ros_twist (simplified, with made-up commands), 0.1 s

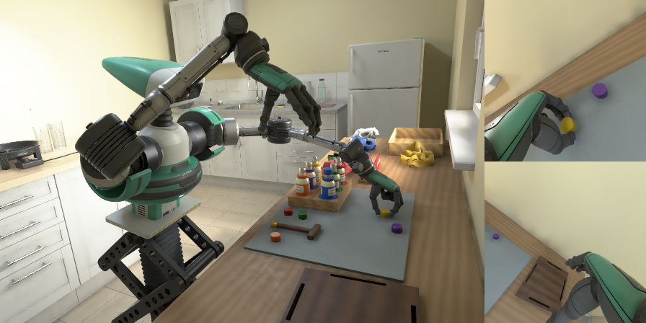R 534 -141 380, -1 0 -100, 100 0 -1, 96, tips 15 -12 123, 21 106 124, 4 106 125, -13 107 122, -28 104 102. L 688 279 28, 0 -1 -100, -98 -17 0, 23, tips 15 -27 124, 24 -65 125, 6 -65 125, -10 -40 64, -21 -39 57. Base. Camera 789 -793 509, -48 84 -27, 88 47 -8

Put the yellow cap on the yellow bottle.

right_twist: {linear: {x: 0.000, y: 0.000, z: 0.000}, angular: {x: 0.00, y: 0.00, z: 0.00}}
right_gripper: {position: 0.096}
right_thumb: {thumb_x: 0.000, thumb_y: 0.000, thumb_z: 0.000}
right_index: {index_x: 0.000, index_y: 0.000, index_z: 0.000}
right_middle: {middle_x: 0.000, middle_y: 0.000, middle_z: 0.000}
right_ring: {ring_x: 0.000, ring_y: 0.000, ring_z: 0.000}
right_little: {little_x: 0.000, little_y: 0.000, little_z: 0.000}
left_twist: {linear: {x: -0.012, y: 0.008, z: 0.182}, angular: {x: 0.00, y: 0.00, z: 0.00}}
left_gripper: {position: 0.008}
left_thumb: {thumb_x: 0.000, thumb_y: 0.000, thumb_z: 0.000}
left_index: {index_x: 0.000, index_y: 0.000, index_z: 0.000}
left_middle: {middle_x: 0.000, middle_y: 0.000, middle_z: 0.000}
left_ring: {ring_x: 0.000, ring_y: 0.001, ring_z: -0.010}
left_little: {little_x: -0.001, little_y: -0.010, little_z: -0.002}
cmd_vel: {linear: {x: 0.000, y: 0.000}, angular: {z: 0.00}}
